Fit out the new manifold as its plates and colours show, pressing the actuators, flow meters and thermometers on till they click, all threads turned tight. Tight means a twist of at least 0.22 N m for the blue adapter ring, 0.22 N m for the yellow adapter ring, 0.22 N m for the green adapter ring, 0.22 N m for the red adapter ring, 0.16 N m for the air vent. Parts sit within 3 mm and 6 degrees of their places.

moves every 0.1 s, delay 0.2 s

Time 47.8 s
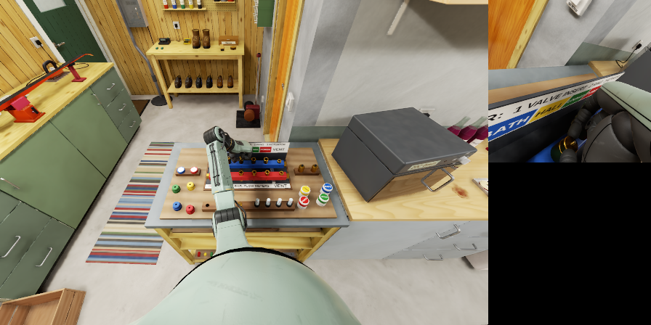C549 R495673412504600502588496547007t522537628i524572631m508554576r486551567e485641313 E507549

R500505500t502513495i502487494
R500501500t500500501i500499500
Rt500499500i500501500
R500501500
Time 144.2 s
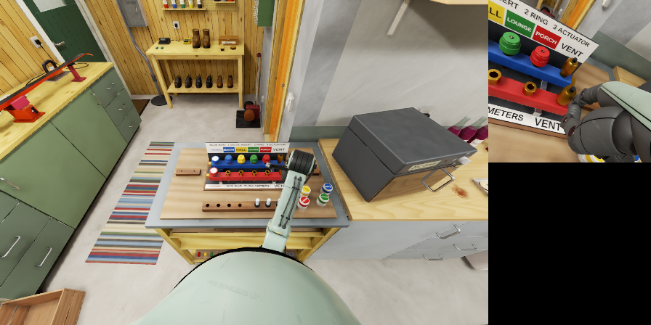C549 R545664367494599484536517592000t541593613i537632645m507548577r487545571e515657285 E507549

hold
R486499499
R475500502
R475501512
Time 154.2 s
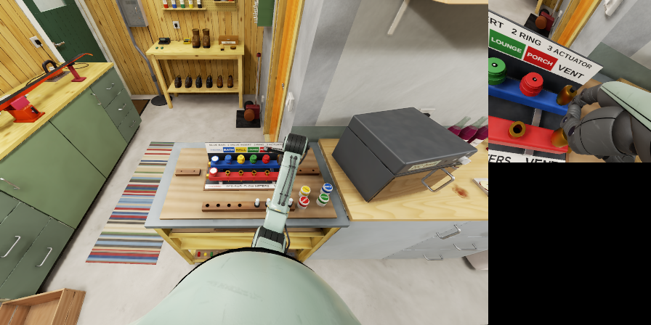C549 R544665387494598484536517592000t541593613i537631645m507548577r487545571e517649299 E507549

R479505495
R470506495
R465506497
R466507500
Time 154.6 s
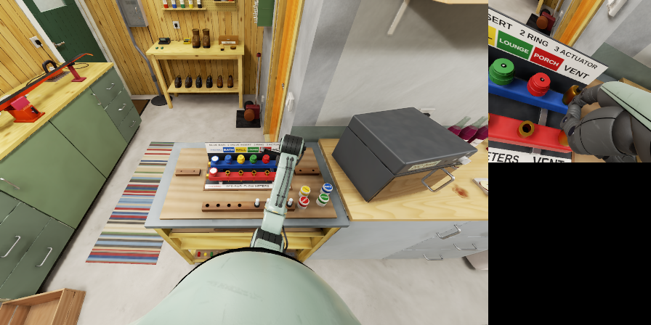C549 R538666385494598484536517591000t541593613i537631645m507548577r487545571e513652296 E507549

R468506503
R471504510
R476501517
R485500523
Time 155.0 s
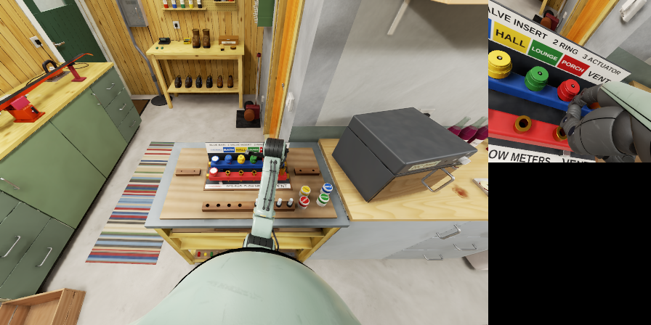C549 R523669386494598484536517591000t541593613i537631645m507548577r487545571e507653295 E507549

R496500527
R510500525i501506498
R522500519i500507498
R529500505i499507498
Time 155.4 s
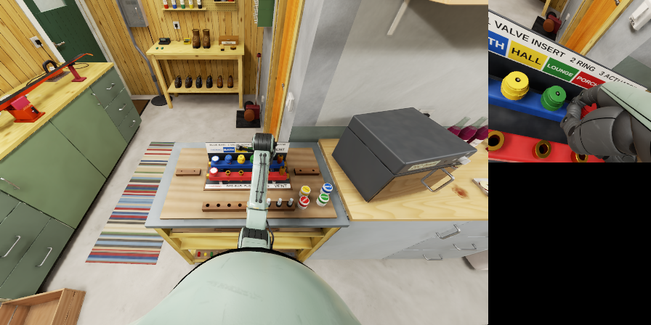C549 R518669396494598483536518592000t541593613i537627646m507548577r487545571e506649303 E507549

R529500491
R520500479i497501500
R508500472
R493500474
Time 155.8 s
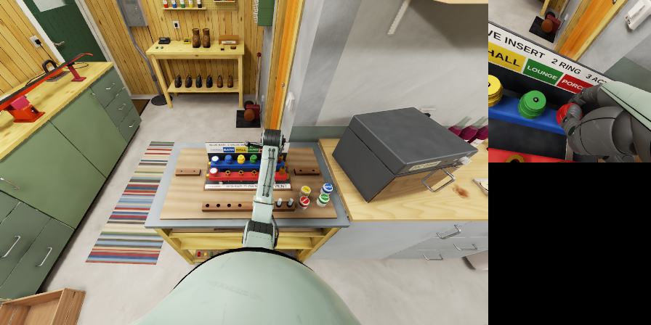C549 R528669396494598484536518592000t541593613i539638643m507548577r487545571e510649301 E507549

R481500480i500495502
R473501493i501494502
R470501506i505494502
R476502519i508496501
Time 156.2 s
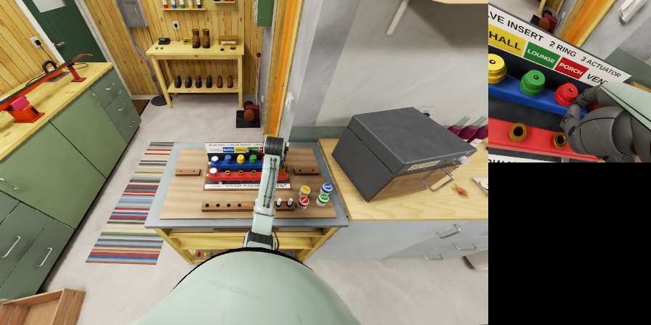C549 R525669387494599485538517591000t541593613i531636644m507548577r487545571e507653296 E507549

R489502528i506500500
R506501528i504503499
R520500520i502504499
R527499507i500504499
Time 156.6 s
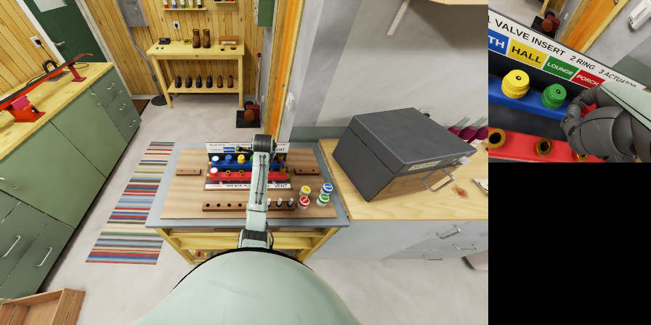C549 R518669395494598483537518591000t541593613i537628646m507548577r487545571e506649302 E507549

R529499495
R522499482i497500500
R512500473i496498501
R497500472i496493503
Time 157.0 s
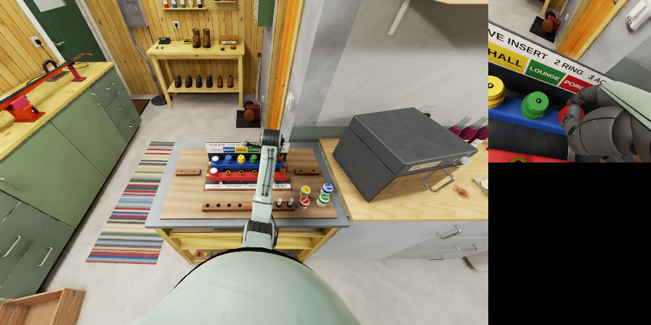C549 R528669397494598483536518592000t541593613i540637643m507548577r487545571e510649302 E507549

R484500476i498492503
R474500488i501492503
R470501503i502494502
R475502516
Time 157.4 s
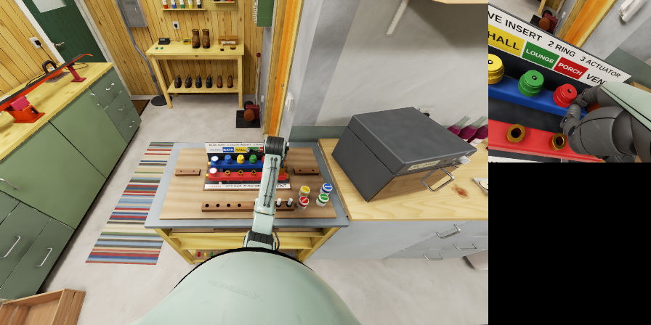C549 R526669388494599484538517591000t541593613i532633645m507548577r487545571e507653296 E507549

R488501525i504501500
R504500526
R517500522i502504499
R525500510i500504498
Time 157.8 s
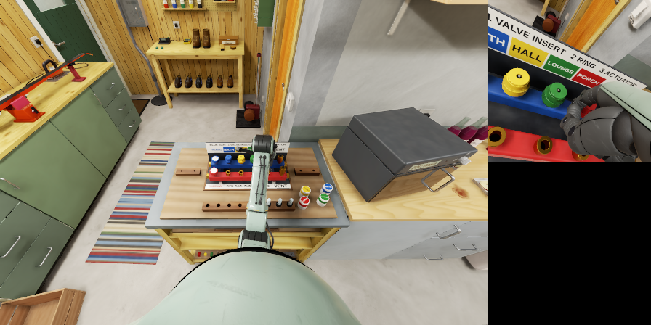C549 R518670395494598483536518591000t541593613i537627647m507548577r487545571e506649302 E507549

R529499498i499504498
R525500485i498502499
R516500474i497498501
R502500467i496497501
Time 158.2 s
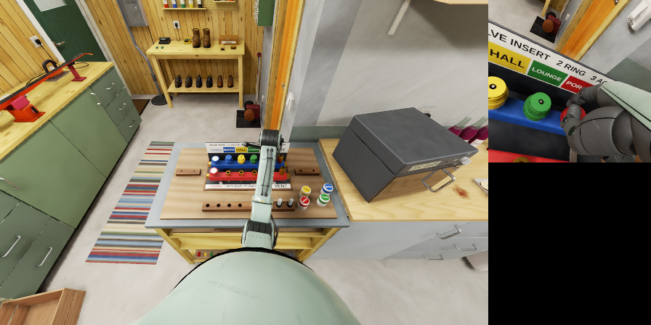C549 R527669398494598483535518592000t541593613i541635643m507548577r487545571e510648302 E507549

R491500468i497492504
R489500480i498492504
R495500493i500496502
R500501499i501500500
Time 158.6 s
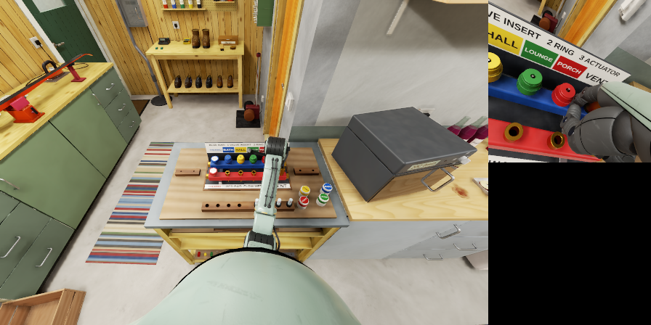C549 R527669387494599484537517592000t541593613i536633645m507548577r487545571e508653295 E507549

hold
hold
hold
R500499499
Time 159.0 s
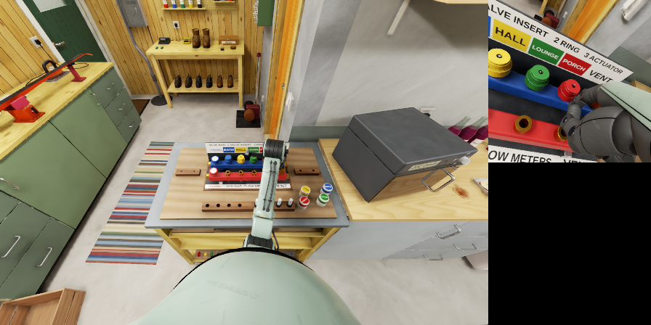C549 R527670385494598484536517591000t541593613i537631645m507548577r487545571e508653294 E507549

R501500499
hold
hold
hold
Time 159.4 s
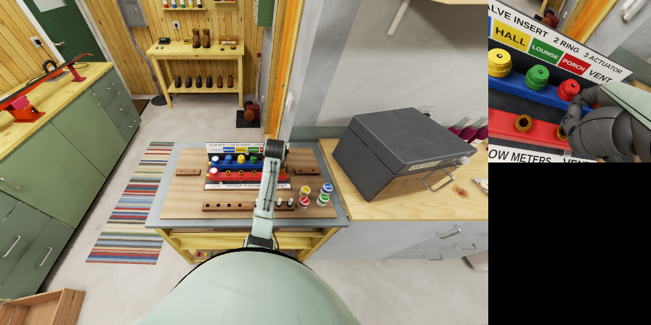C549 R527670385494598484536518591000t541593613i537632645m507548577r487545571e509653294 E507549

R485500505
R473500512
R476500521
R488500528
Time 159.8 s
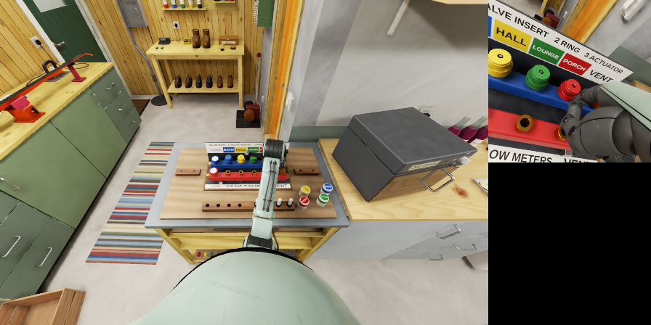C549 R523670387494598484536518591000t541593613i536630646m507548577r487545571e506653296 E507549

R506501528i502505498
R521501523i500506498
R531500512i498507497
R534500500i497506498
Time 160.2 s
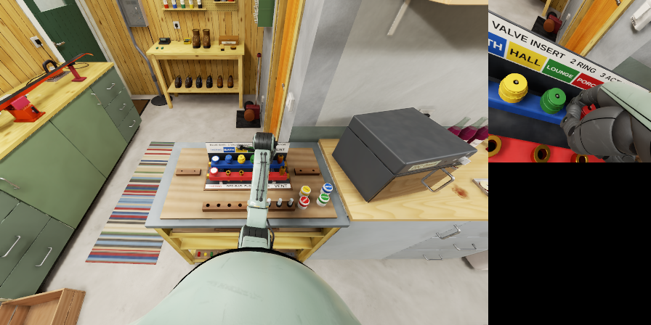C549 R520670397494598483535518592000t541593613i540627647m507548577r487545571e508648303 E507549

R526500483i496502499
R513500470i498500500
R495500468i499497501
R483500473
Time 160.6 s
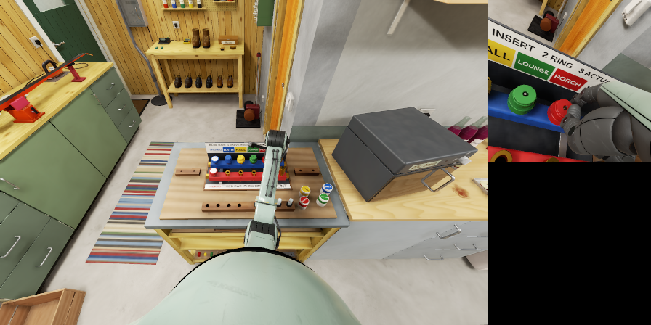C549 R531670394493598484536518592000t541593613i537635644m507548577r487545571e511650300 E507549

R486500485i501498501
R495500495
R500500500
hold
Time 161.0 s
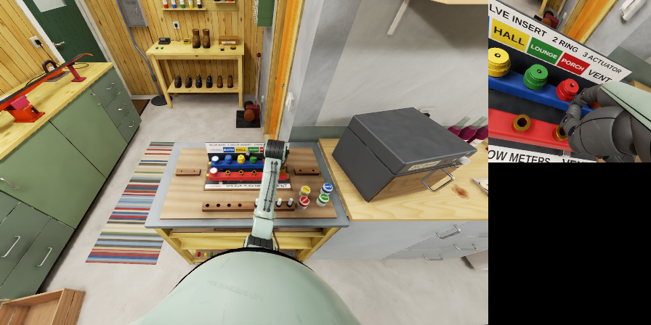C549 R527670385494599484536517592000t541593613i537632645m507548577r487545571e509654294 E507549

hold
hold
hold
R501500501
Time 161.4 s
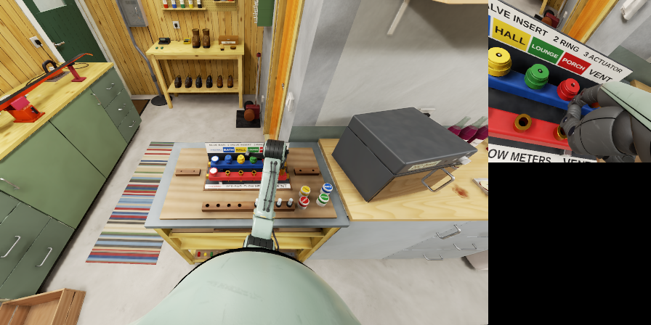C549 R527670385494598484536517591000t541593613i537632645m507548577r487545571e509653294 E507549

hold
R500500500
hold
hold
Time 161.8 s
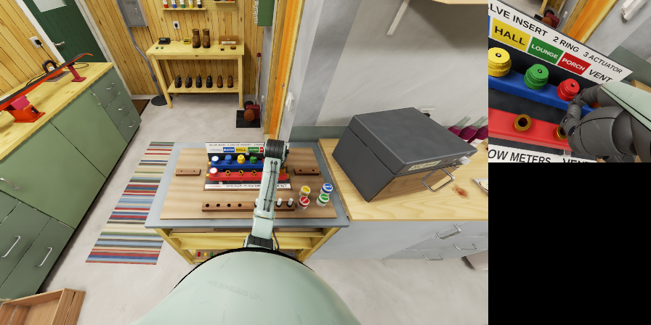C549 R527670385494598484536518591000t541593613i537632645m507548577r487545571e509653294 E507549

R490500498
R479499497
R470498497
R466498499
R467498502
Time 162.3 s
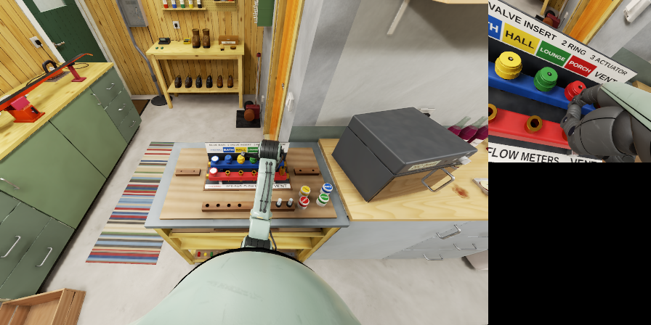C549 R519669384494598484536517592000t541593613i537632645m507548577r487545571e505654293 E507549

R469499505
R472500510
R475500516
R485499523
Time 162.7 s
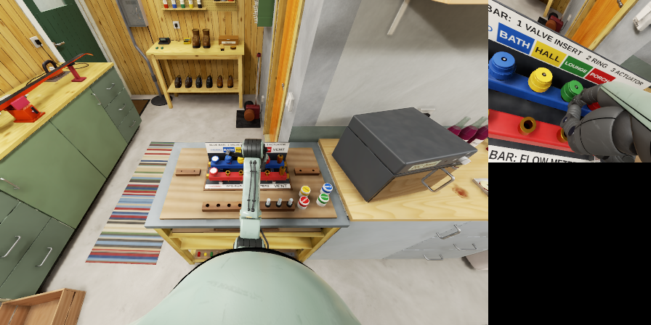C549 R506669387494598484537517591000t541593613i537631645m507548577r487545571e500654295 E507549

R496499528i501504498
R511500526i500506498
R522500518i499506498
R528500504i498505499
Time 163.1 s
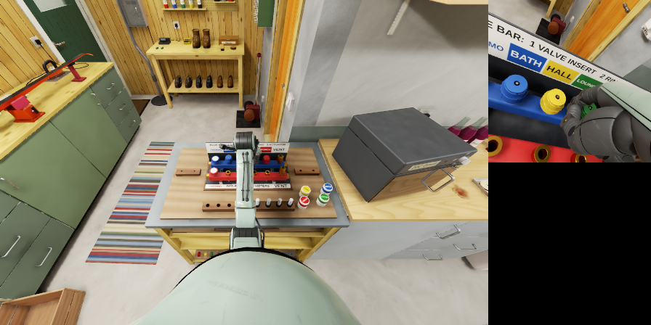C549 R503669397494598483536518592000t541593613i539630646m507548577r487545571e499649302 E507549

R528500491
R520500479i496499500
R508500473i497496502
R493500474i498494502
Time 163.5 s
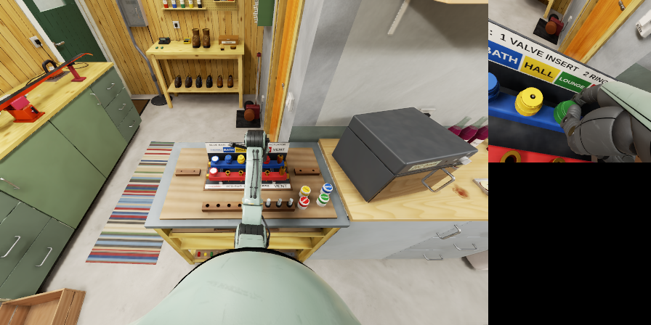C549 R512669395494598484536517592000t541593613i537639642m507548577r487545571e503650301 E507549

R481500480i500494502
R473501493i501494502
R471501506i505495502
R478502519i507498501
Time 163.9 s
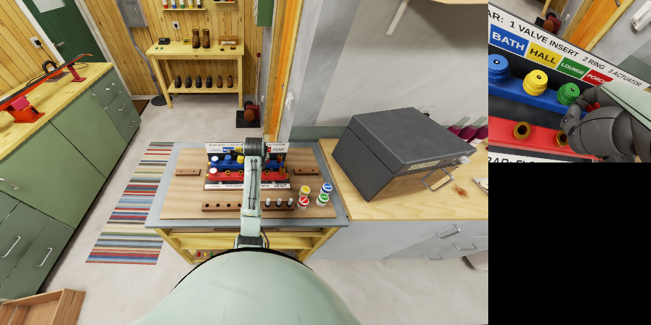C549 R507669388494599485538517591000t541593613i530630645m507548577r487545571e500654295 E507549

R491501527i504501500
R507500526i503505499
R521500519i501504499
R527499507
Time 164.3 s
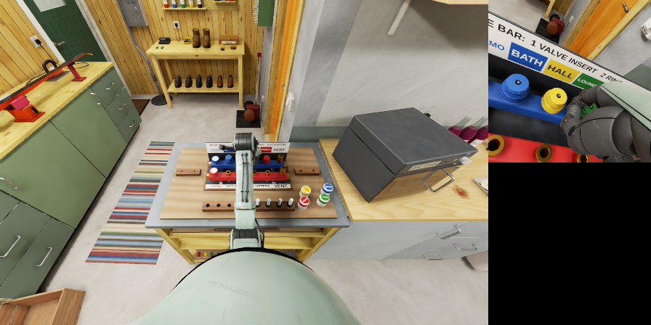C549 R502669396494598483536518591000t541593613i538628647m507548577r487545571e499650301 E507549

R529500495i498503499
R523500482i497500500
R512499473i495496501
R497500471i496493502
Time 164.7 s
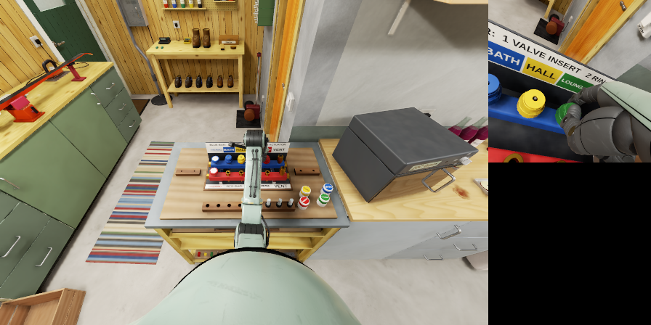C549 R512669396494598484536518592000t541593613i540638643m507548577r487545571e503650301 E507549

R483500476i498494502
R474501489i500495502
R471501503i501495502
R476502516i504497501
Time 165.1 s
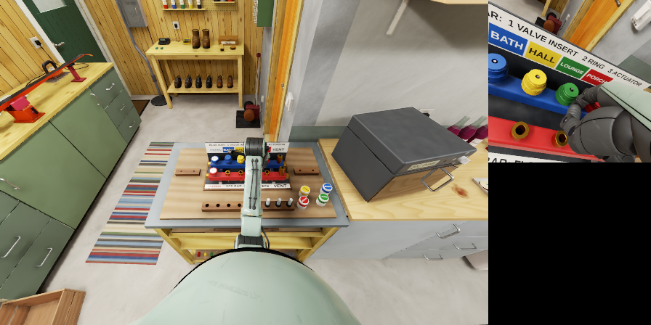C549 R508669388494599484538517591000t541593613i530631645m507548577r487545571e500654295 E507549

R487502525i503500500
R502500526i504503499
R516499522i504504499
R527500511i503506498
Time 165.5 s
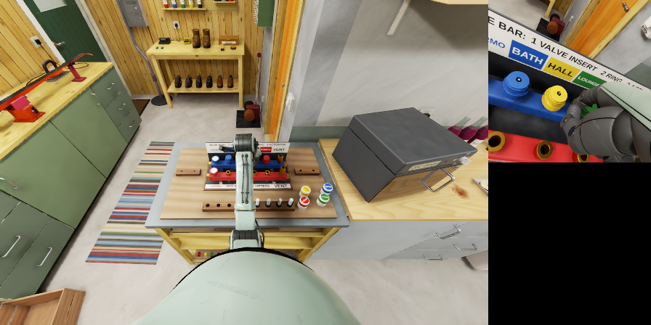C549 R502669396494598483536518592000t541593613i536624647m507548577r487545571e499650301 E507549

R531500499i500507498
R526500485i499505499
R517499474i497501500
R502499468i496498501
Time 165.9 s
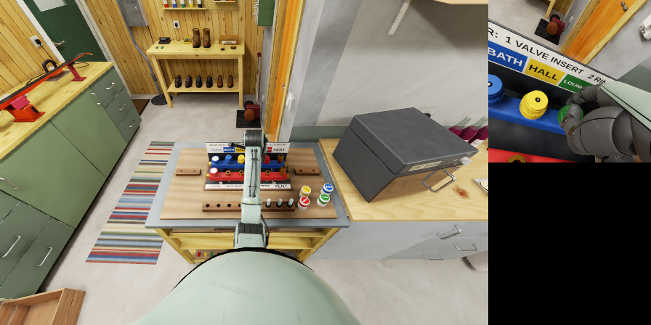C549 R512670396494598483536518592000t541593613i542637643m507548577r487545571e503649301 E507549

R490499468i495495503
R489500479
R495501493i500494503
hold
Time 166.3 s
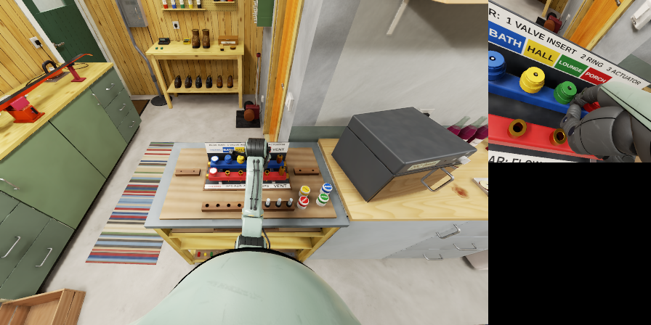C549 R511669386494599484537517592000t541593613i536636644m507548577r487545571e502654294 E507549

hold
Ri501499500
hold
R500499498
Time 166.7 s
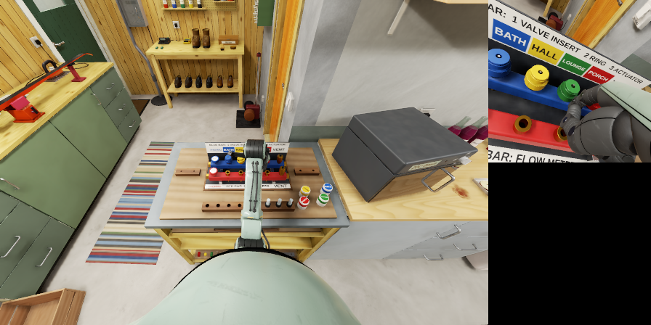C549 R510670385494598484536518591000t541593613i536632646m507548577r487545571e502654293 E507549

hold
hold
hold
hold
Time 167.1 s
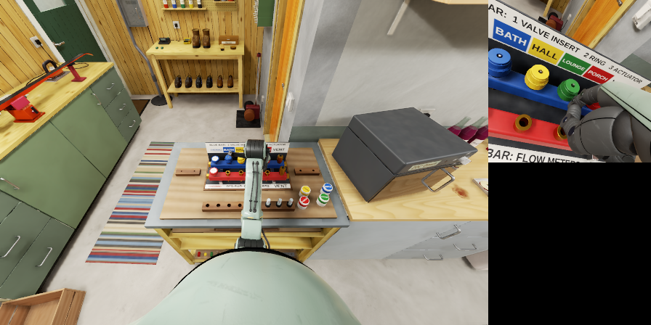C549 R510669385494598484536518592000t541593613i537632645m507548577r487545571e502654293 E507549

R487500504
R475501510
R476501518
R485500524
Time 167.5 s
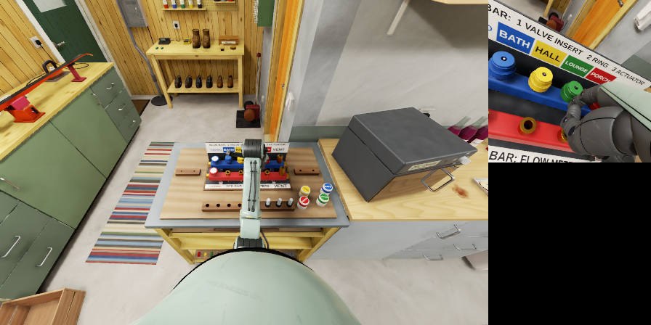C549 R505670387494598484536518591000t541593613i536630646m507548577r487545571e500654295 E507549

R499499526i501504498
R513500524
R524500515i499506498
R529499503i498507497
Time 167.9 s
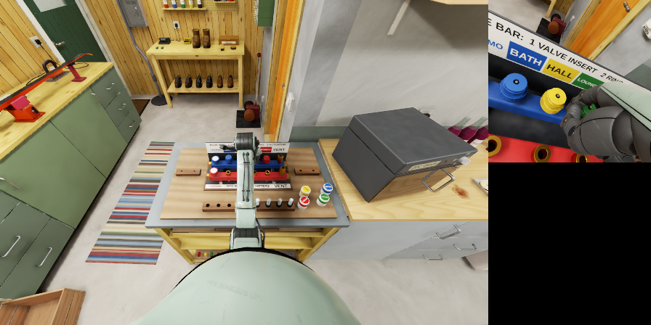C549 R503670397494598483535518592000t541593613i540627646m507548577r487545571e500649302 E507549

R527499488i497504499
R519499477i495500500
R505500468i494498501
R493500466i496496502
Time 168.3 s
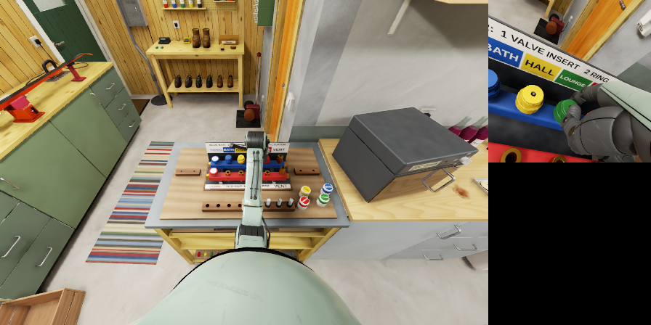C549 R512670394494598484536517592000t541593613i539642641m507548577r487545571e503651299 E507549

R490500478i499495502
Ri501493503
Ri502495502
hold
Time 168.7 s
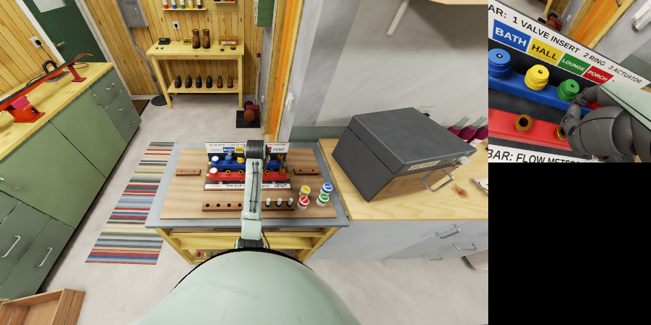C549 R510669385494599484536517592000t541593613i535635644m507548577r487545571e502655293 E507549

hold
hold
R490500497
R479499496
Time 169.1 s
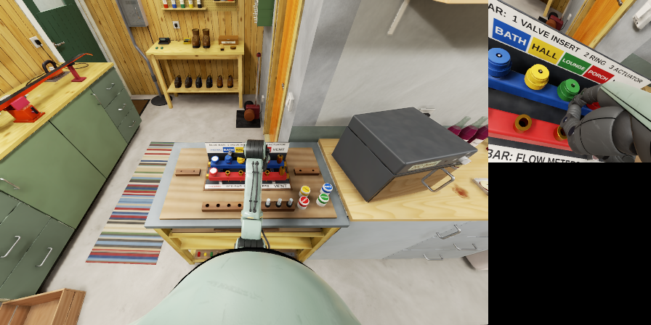C549 R510670385494598484536517592000t541593613i537632645m507548577r487545571e502654293 E507549

R471499497
R468498500
R468498502
R469498505
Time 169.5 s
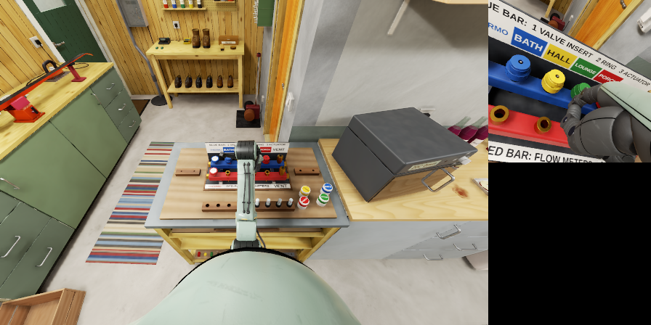C549 R499669384494598484536517591000t541593613i537632645m507548577r487545571e497655293 E507549

R472499510
R476500516
R485500523
R496500528i501503499
